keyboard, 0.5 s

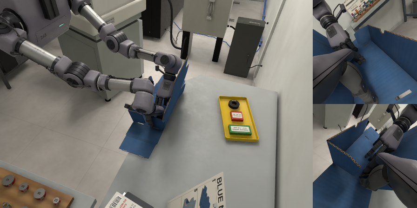R -12 870 728, 3 99 -17, 41 14 90, 12, tips 16 41 123, 21 53 125, 5 82 129, -13 76 123, -32 66 111. L 35 880 870, 0 100 -3, 38 3 92, 96, tips 15 12 122, 26 -105 124, 5 -106 125, -11 -40 66, -27 -38 60. Base. Camera 1695, 1 71 70, 100 -1 0

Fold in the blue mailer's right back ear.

R> f7 x12 middle 0 11 -1 ring 0 5 -1 L> x8
